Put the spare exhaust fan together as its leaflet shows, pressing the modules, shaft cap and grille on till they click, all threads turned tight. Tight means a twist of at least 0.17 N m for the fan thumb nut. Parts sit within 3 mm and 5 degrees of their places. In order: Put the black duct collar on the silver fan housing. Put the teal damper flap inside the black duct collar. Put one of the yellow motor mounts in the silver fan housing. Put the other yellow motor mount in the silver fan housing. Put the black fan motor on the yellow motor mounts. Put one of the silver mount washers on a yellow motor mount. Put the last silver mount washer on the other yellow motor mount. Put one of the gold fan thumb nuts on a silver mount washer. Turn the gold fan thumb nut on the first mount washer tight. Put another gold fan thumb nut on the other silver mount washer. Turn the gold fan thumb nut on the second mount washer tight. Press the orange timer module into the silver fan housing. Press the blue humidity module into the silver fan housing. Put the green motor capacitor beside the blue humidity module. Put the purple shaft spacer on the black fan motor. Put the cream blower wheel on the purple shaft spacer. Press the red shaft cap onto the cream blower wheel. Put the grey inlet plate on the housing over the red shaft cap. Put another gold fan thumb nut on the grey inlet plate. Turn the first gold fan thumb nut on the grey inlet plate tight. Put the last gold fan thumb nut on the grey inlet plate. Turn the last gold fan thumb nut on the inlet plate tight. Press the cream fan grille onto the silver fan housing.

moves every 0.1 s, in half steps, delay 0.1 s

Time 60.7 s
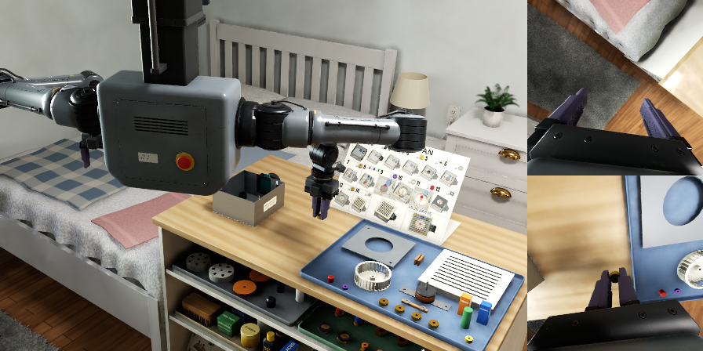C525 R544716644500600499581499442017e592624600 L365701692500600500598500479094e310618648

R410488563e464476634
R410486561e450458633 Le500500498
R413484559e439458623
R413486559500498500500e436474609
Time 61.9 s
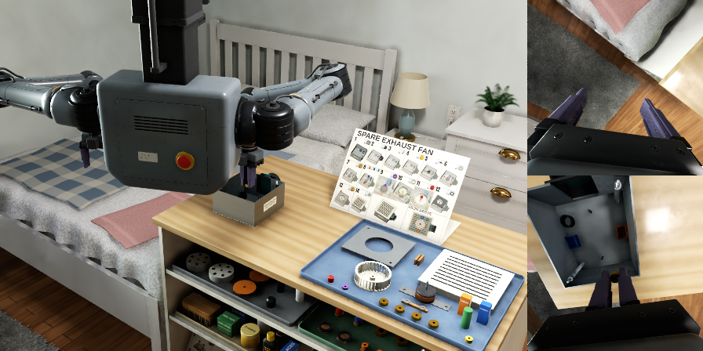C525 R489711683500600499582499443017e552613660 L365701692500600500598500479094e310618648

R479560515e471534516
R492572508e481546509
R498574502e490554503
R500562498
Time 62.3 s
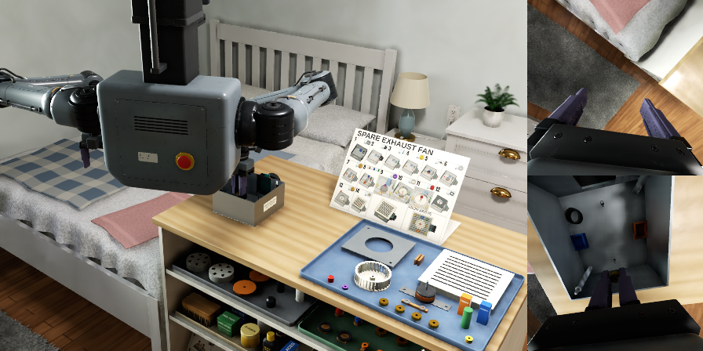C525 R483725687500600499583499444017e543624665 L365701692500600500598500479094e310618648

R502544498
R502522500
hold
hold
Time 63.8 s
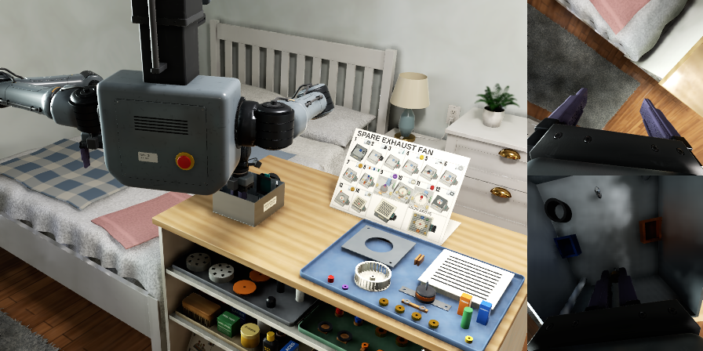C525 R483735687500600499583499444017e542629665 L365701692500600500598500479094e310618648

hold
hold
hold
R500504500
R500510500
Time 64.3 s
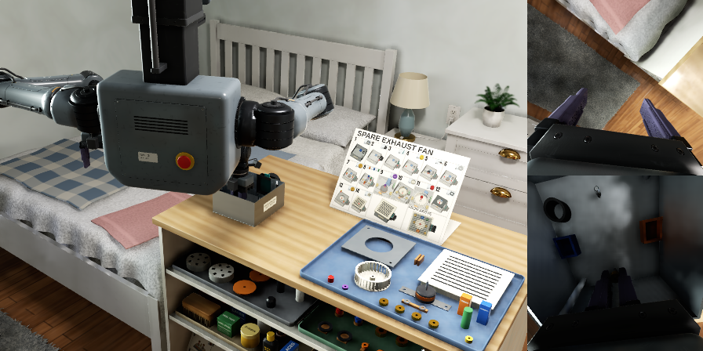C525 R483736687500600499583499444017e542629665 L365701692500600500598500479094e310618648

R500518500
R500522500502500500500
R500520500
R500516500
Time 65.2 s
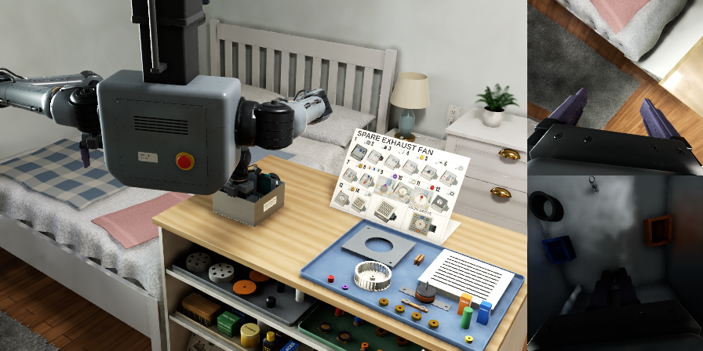C525 R483742687500600500583500444017e541633665 L365701692500600500598500479094e310618648

R500500500500500500510
R500500500500500500508
hold
hold
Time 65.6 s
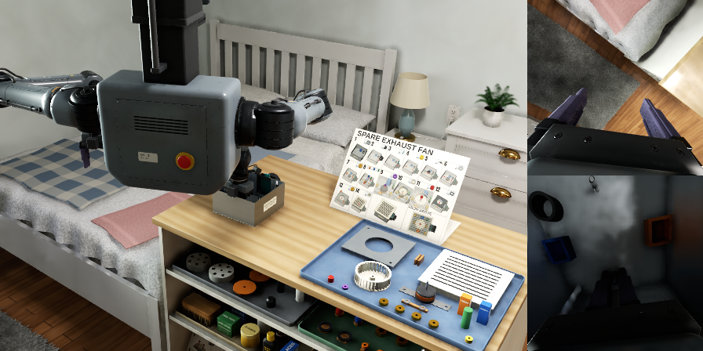C525 R483742687500600500583500444018e541633665 L365701692500600500598500479094e310618648

hold
hold
hold
hold
R500488500
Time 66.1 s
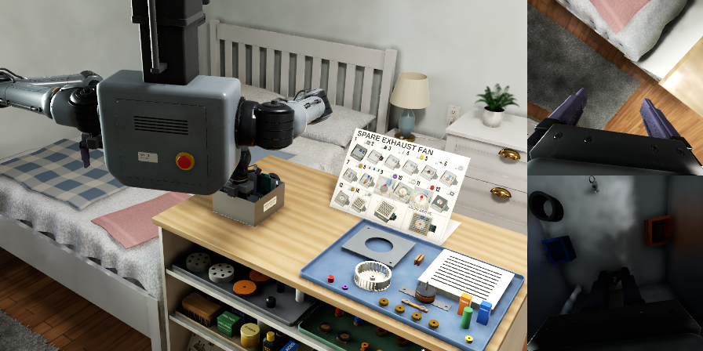C525 R483742687500600500583500444025e541633665 L365701692500600500598500479094e310618648

R500470500
R500444500
R500422500
R502412500
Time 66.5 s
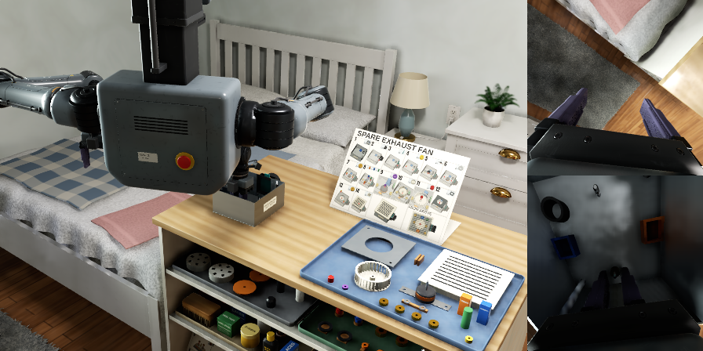C525 R483735687500600500583500444025e543629665 L365701692500600500598500479094e310618648

R504412498e514440497 Le500502500
R515422491
R529436480498500500507
R550460465e552460469
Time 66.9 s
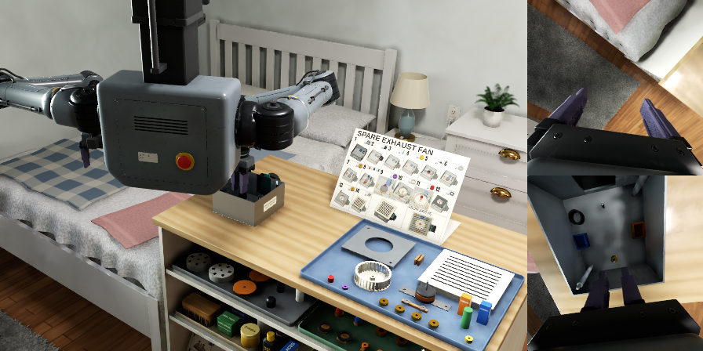C525 R484716686500600500583500444025e547617663 L365701692500600500598500479094e310618648

R571480452e562458457
R583492443500502498500e575474446
R590498439e582490435
R592504437e582500425
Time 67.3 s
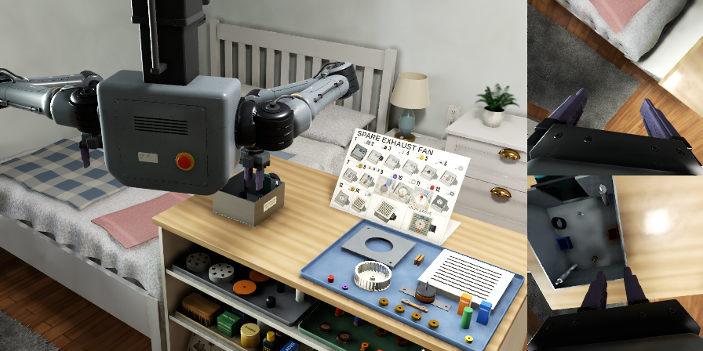C525 R499710677500600500582500443032e561610654 L365701692500600500598500479094e310618648

R592504437e581504414
R590506439e575504408
R590508439e572518396
R592508439500502500500
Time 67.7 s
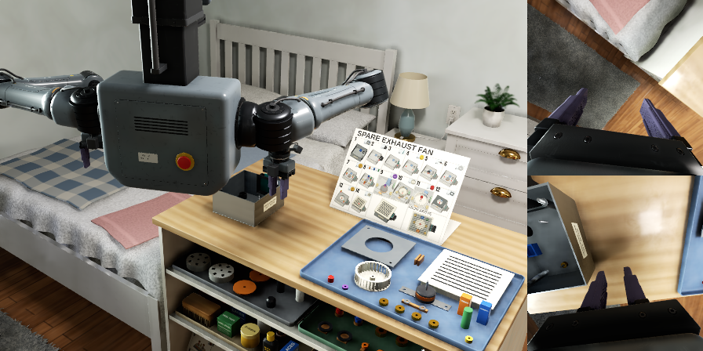C525 R519711662500600500582500443032e578610635 L365701692500600500598500479094e310618648

R592508437
R590508437
R588508437
R586508435
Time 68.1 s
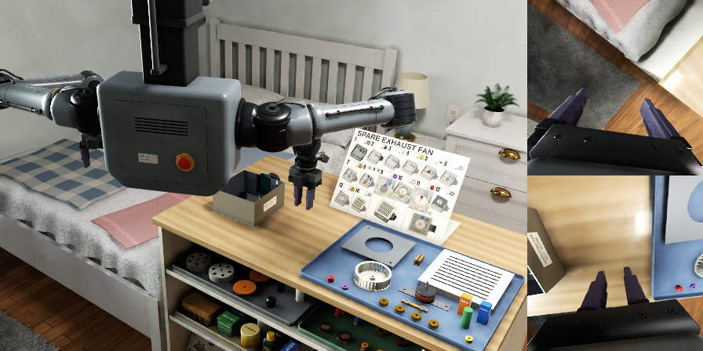C525 R538713649500600500582500442032e591616606 L365701692500600500598500479094e310619647

R584508431
R580508426498502500500
R578508424e480520365
R575510422e471498376
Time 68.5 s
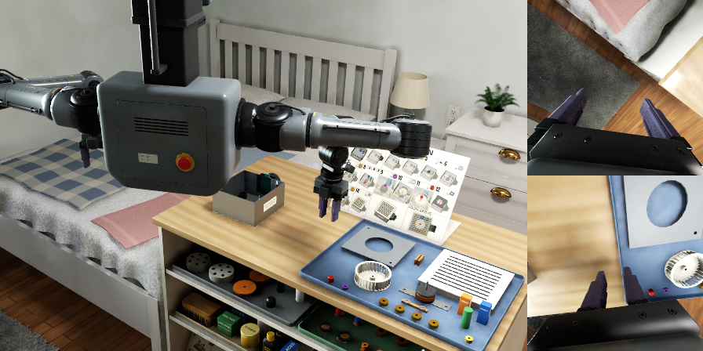C525 R557714633500600500581500442032e592624574 L365701692500600500598500479094e310619647

R573508418e464478386
R569508416500502498500e458466397 Le500502500
R567506414e453464409
R567506414e451468417
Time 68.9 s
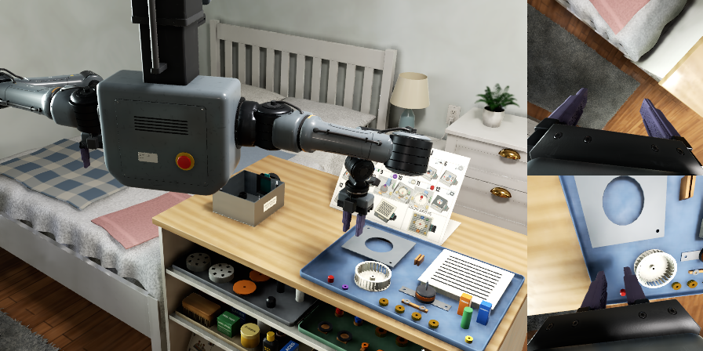C525 R572716615500600500581500441032e584620548 L365701692500600500598500479094e310618648

R567506414e448478425
R565508412e450482435
R565508412e453486445
R565508414e460486458
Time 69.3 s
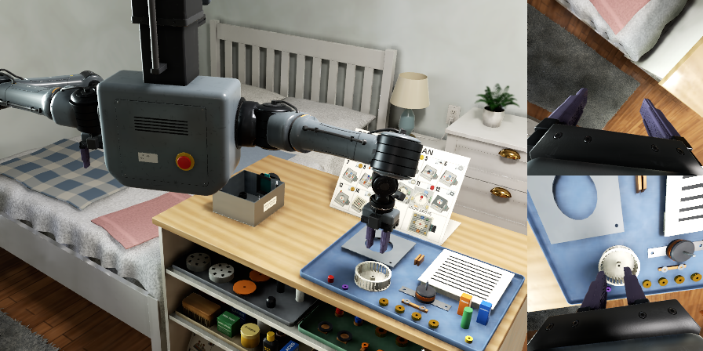C525 R589718593500600500581500441032e570614529 L365701692500600500598500479094e310619648

R567508414500502500500e466488466
R565508412e473490476
R565508412e477492479
R565508414
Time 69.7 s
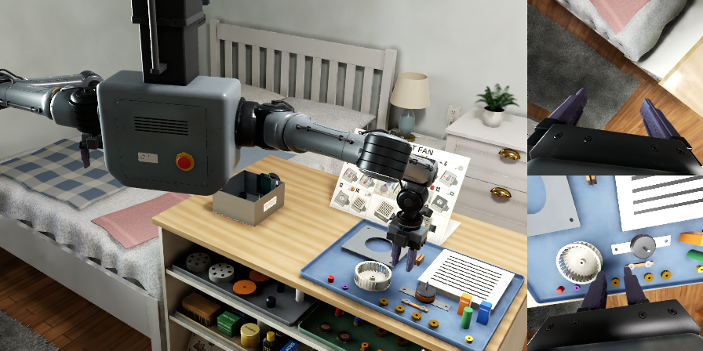C525 R601719576499600500580500440032e565612525 L365701692500600500598500479094e310619648

R565508414
R565506414500502498500
R565506412e504502504
R565508412e512512509
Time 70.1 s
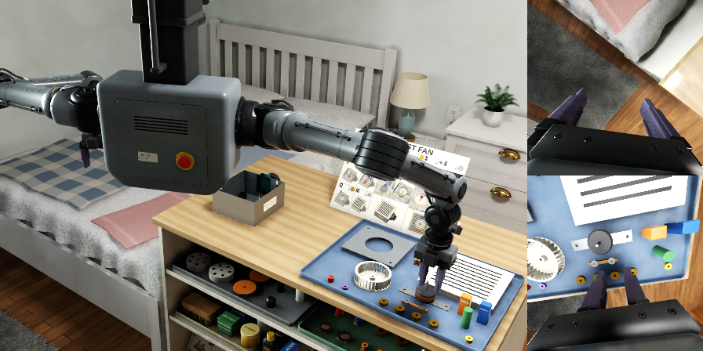C525 R617721554500600500580500440032e564611524 L365701692500600500598500479094e310619648

R565510414
R561518421
R552532433
R535554456e527546524
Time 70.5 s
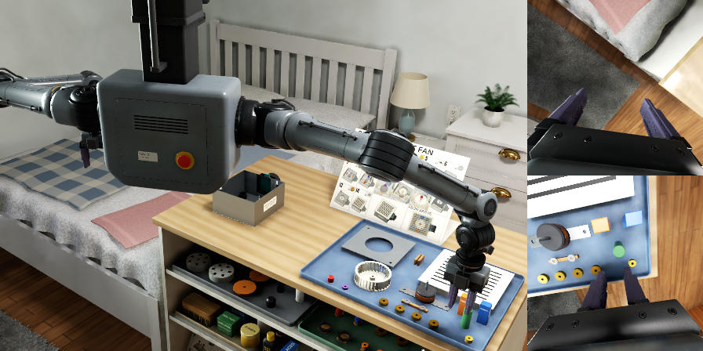C525 R629724537500600500580500440032e568613527 L365701692500600500598500479094e310618648

R517570479e519560519
R504550494
hold
R502500498
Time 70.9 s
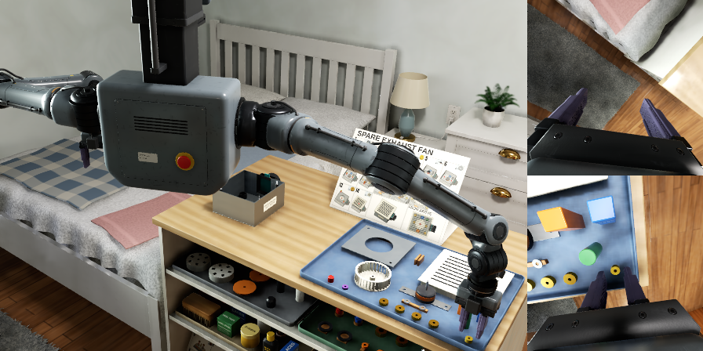C525 R634735531500600501580501440032e572623532 L365701692500600500598500479094e310618648

R502500500500502500500
hold
hold
hold
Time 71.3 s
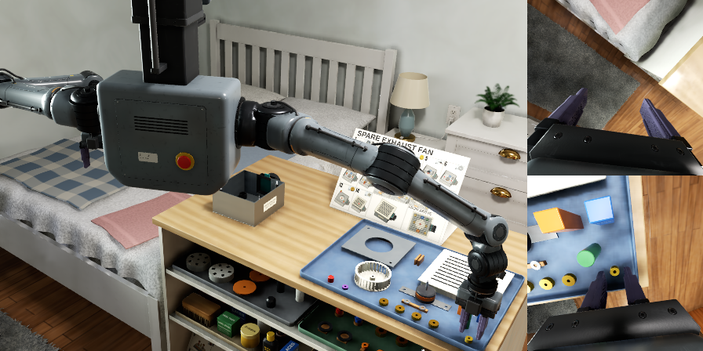C525 R634735531500600500579500439032e572623532 L365701692500600500598500479094e310618648

hold
R498510500
R498522500
R498528500
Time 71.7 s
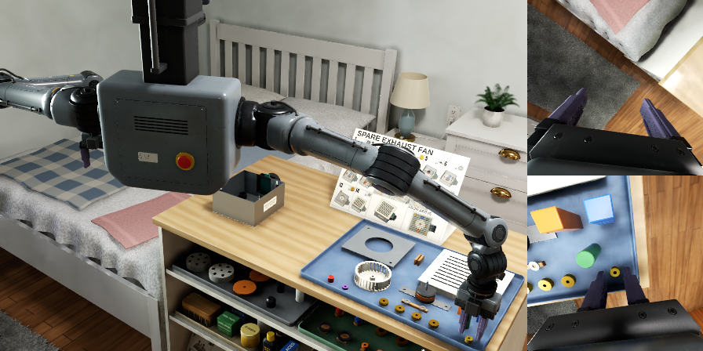C525 R634737530500600500579500439032e572623532 L365701692500600500598500479094e310618648

R500526500
R500516500
hold
R500500498498500500500
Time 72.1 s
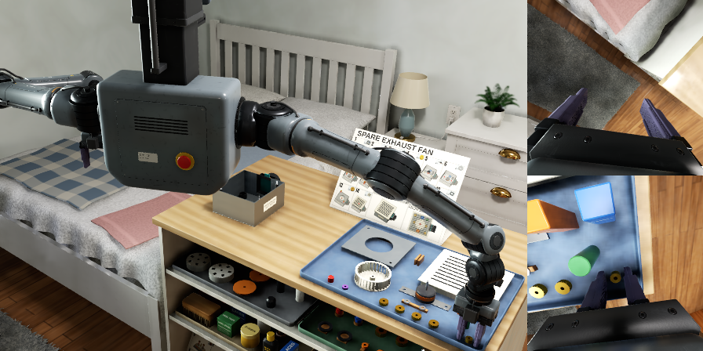C525 R634742531500600500579500439032e573627534 L365701692500600500598500479094e310618648

R500498498498500500468
hold
R500500500
hold
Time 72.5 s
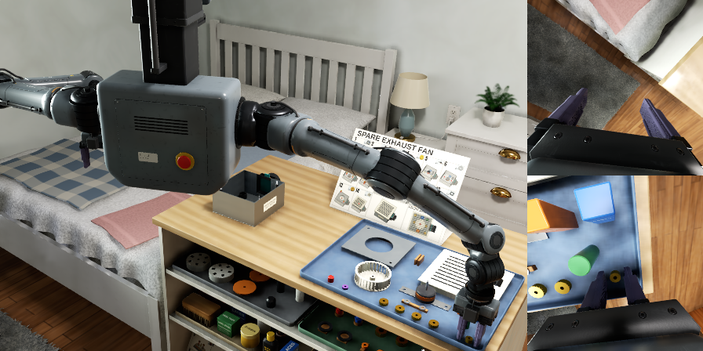C525 R634741530500600500579500439030e573626534 L365701692500600500598500479094e310618648

hold
hold
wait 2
R500474500
R498446504
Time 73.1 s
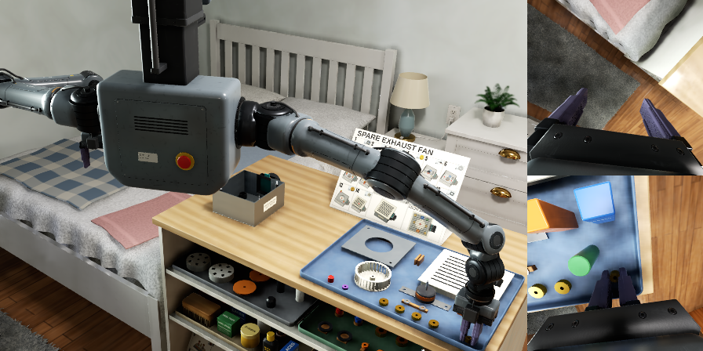C525 R634741530500600500579500439017e574626534 L365701692500600500598500479094e310618648

R489428513
R476424531e470448466
R461440552e466462466
R448464569502498502500e470478472
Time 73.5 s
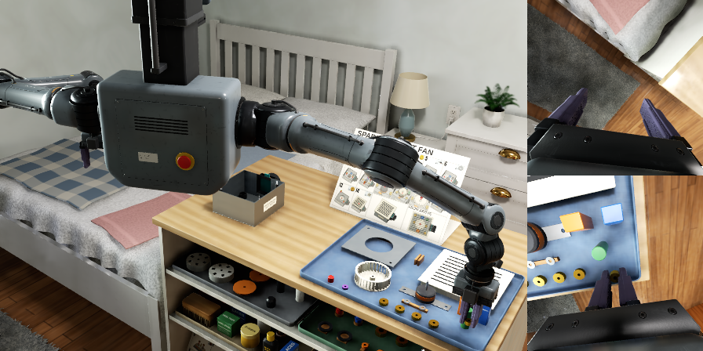C525 R631727534501600499579499439017e569616528 L365701692500600500598500479094e310618648

R439482581
R435490586
R435492586
R435494586500500500500e492504494
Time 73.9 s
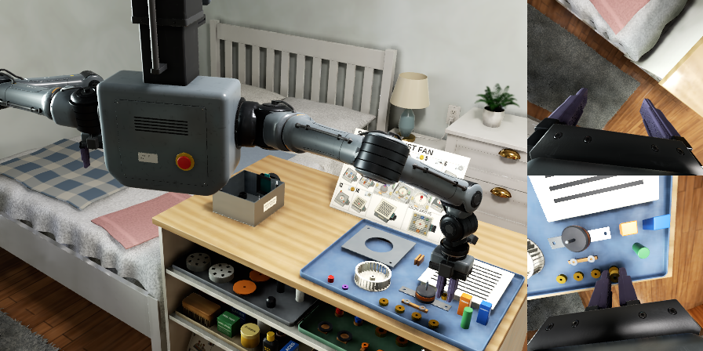C525 R619721551500600500580500440017e563612523 L365701692500600500598500479094e310619648

R437494587e498508496
R437494587e506508502
R435492586500498502500e517506515
R435494586e521510517
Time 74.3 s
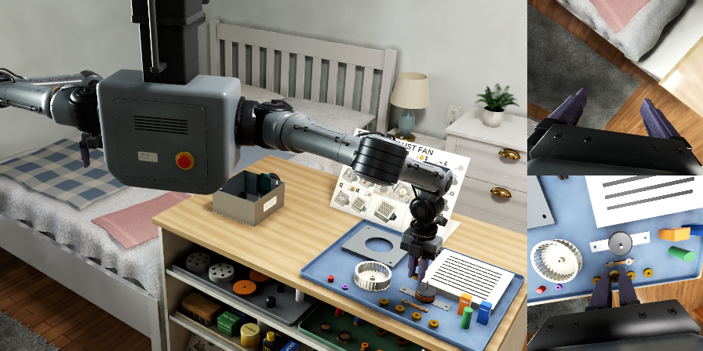C525 R605720570500600499580499440017e563613523 L365701692500600500598500479094e310618648

R437492585e527512524
R437492587e534512532
R435492584e540514542
R435494584500498500500
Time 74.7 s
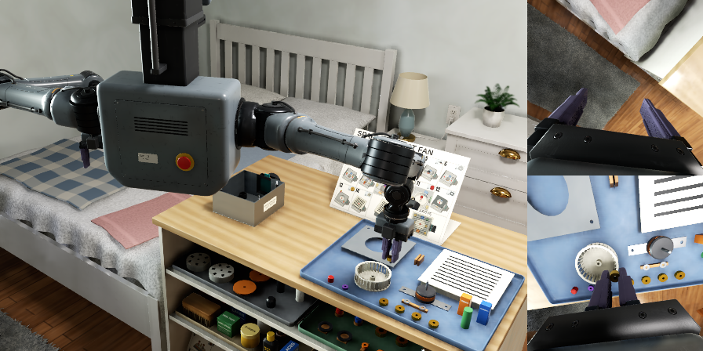C525 R591718589500600499580500440017e569616528 L365701692500600500598500479094e310619648

R435494586
R437492585
R437492587
R435494586
